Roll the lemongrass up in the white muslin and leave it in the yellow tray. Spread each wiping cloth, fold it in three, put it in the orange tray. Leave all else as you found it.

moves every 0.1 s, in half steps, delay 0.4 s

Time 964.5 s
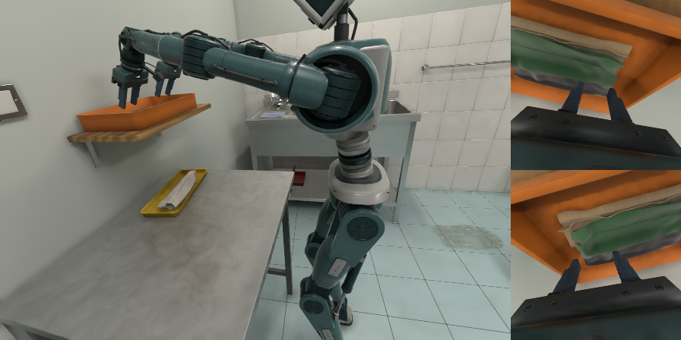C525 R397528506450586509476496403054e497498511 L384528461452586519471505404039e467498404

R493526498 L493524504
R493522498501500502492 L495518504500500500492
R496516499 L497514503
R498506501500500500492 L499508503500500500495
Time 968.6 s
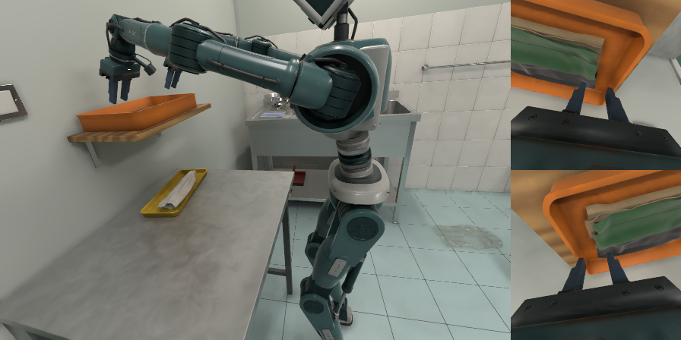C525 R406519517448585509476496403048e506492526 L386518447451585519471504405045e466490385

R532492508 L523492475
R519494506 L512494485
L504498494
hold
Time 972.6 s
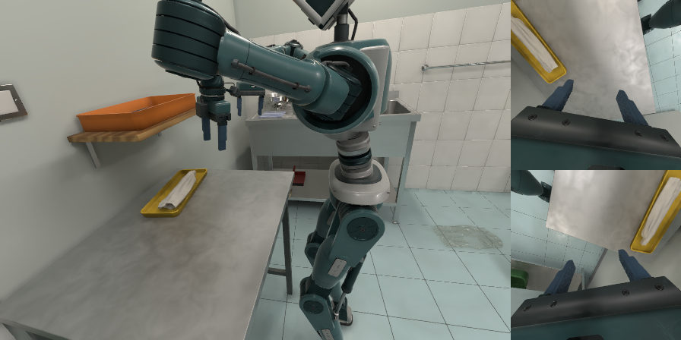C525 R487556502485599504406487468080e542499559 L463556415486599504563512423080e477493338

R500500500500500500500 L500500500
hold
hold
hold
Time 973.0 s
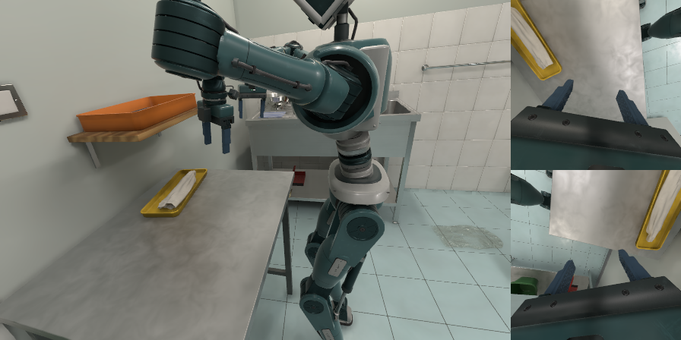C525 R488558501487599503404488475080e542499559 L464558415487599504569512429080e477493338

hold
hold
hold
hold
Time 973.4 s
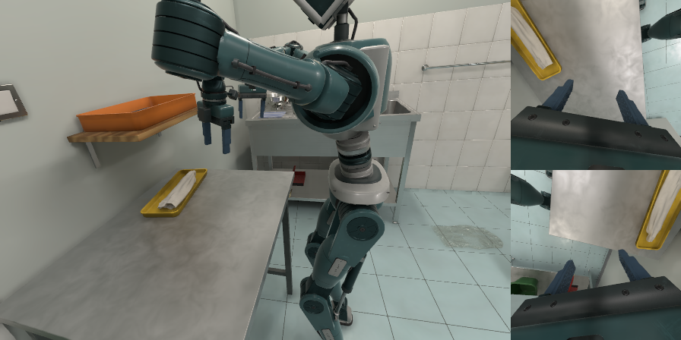C525 R488558501487599503404488475080e542499559 L464558415487599504569512429080e477493338

hold
hold
hold
hold
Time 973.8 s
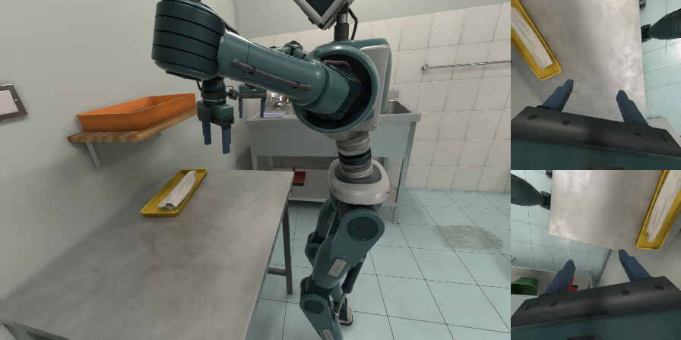C525 R488558501487599503404488475080e542499559 L464558415487599504569512429080e477493338

hold
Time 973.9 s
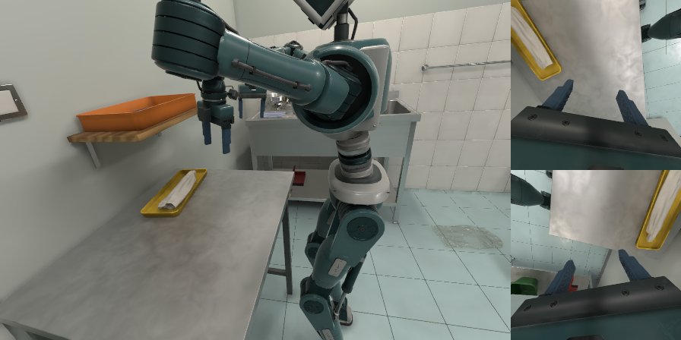C525 R488558501487599503404488475080e542499559 L464558415487599504569512429080e477493338

hold
hold
hold
hold
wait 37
done
